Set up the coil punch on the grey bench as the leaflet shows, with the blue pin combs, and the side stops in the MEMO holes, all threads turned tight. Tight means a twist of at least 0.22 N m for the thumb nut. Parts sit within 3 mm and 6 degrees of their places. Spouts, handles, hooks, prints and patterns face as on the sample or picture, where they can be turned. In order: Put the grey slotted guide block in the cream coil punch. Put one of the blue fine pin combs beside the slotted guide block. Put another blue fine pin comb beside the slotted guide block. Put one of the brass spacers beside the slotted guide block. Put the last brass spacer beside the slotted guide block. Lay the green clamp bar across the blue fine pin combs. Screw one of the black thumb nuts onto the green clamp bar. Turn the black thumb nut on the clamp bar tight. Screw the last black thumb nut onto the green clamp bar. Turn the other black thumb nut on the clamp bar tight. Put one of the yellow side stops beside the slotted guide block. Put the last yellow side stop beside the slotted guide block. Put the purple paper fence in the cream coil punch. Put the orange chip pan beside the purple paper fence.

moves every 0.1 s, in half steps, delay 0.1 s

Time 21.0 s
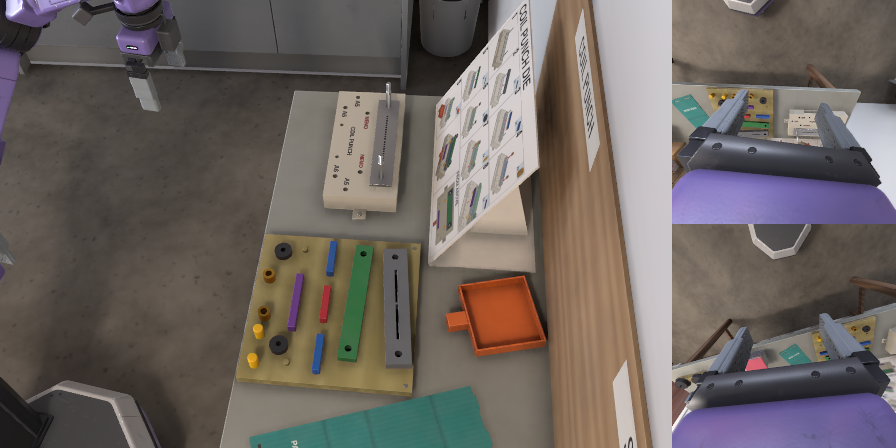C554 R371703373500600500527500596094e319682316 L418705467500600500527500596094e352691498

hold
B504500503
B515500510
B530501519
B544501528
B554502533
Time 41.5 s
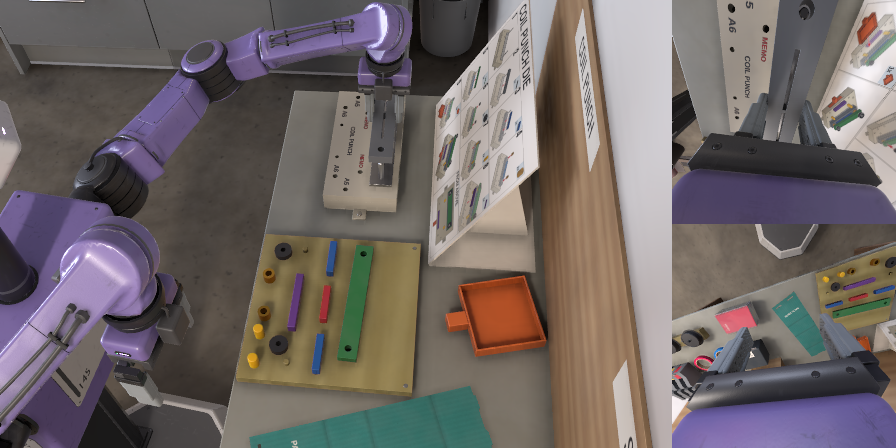C554 R434704346501600501525499597094e377681293 L508765501500600500599500487044e428734507

L498548499
L498554499
L498554499
L498548499
L500536500
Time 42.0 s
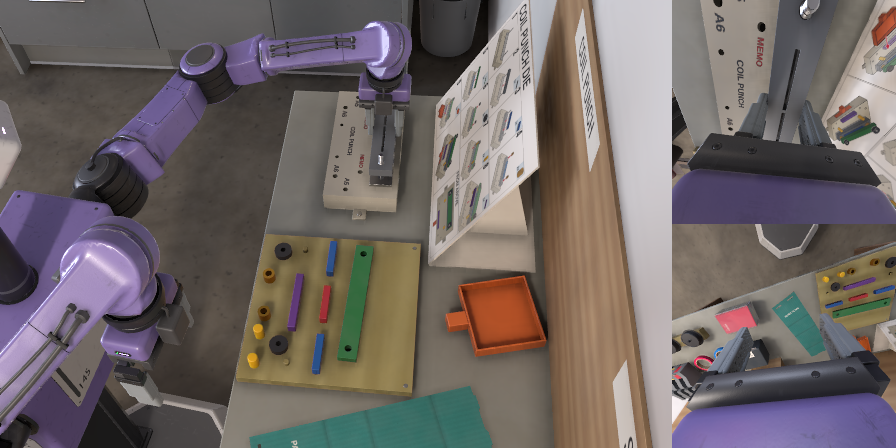C554 R434704346501600501525499597094e377681293 L508776501500600500599500487044e426737508

L500524500
L500512500
L498506499
hold
hold
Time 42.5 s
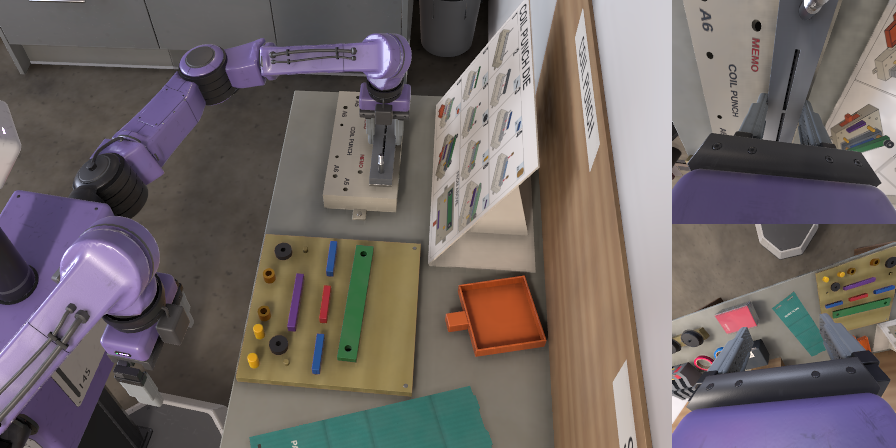C554 R434704346501600501525499597094e377681293 L508780501500600500599500487044e425737509

hold
L500498500
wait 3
L500500500500500500511
hold
hold
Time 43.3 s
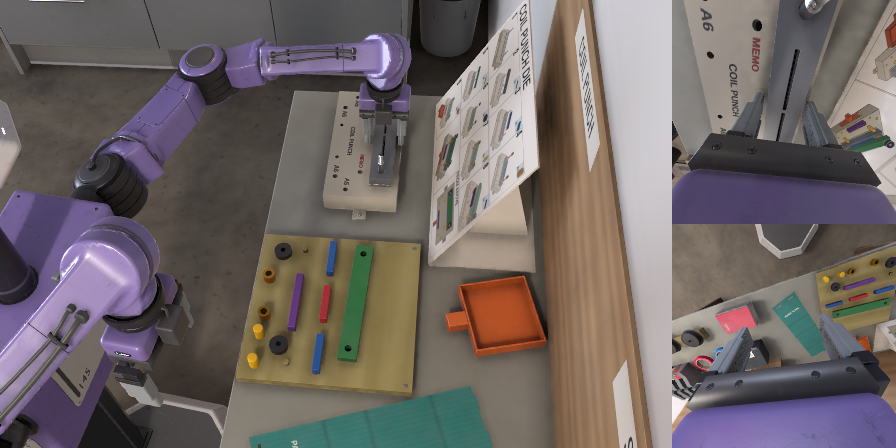C554 R434704346501600501525499597094e377681293 L508780501500600500599500487055e425737509

L498488499
L498470499
L495434491
L493402479
L480392450
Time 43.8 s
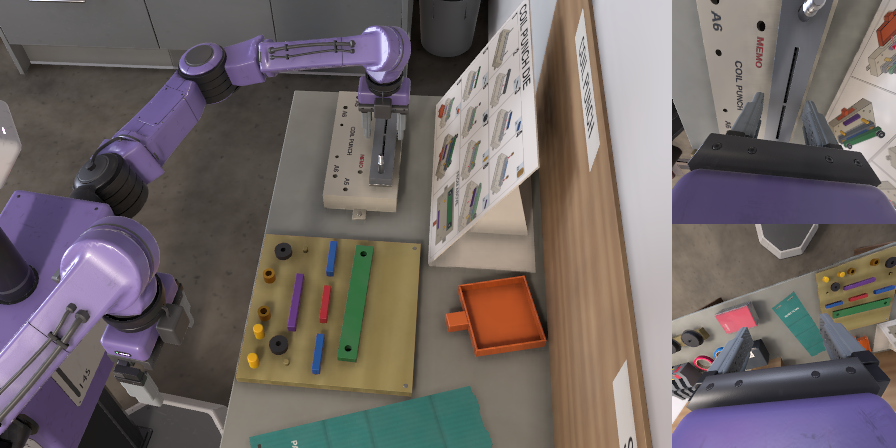C554 R434704346501600501525499597094e377681293 L507771500500600500599500487055e426735508

L466402419
L451438387
L442474367
L437502356
L436514353
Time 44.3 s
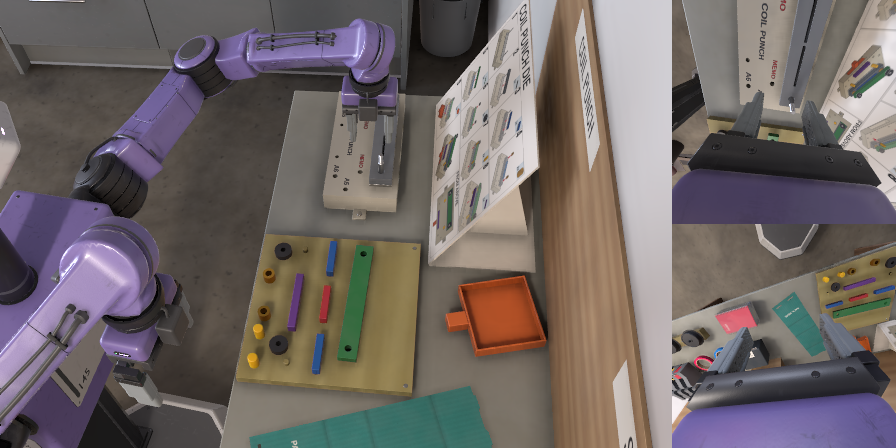C554 R434704346501600501525499597094e377681293 L498759478501600501599499487055e425731508

L435518350e510498494
L435520350
L435530350
L437544356
L447566381
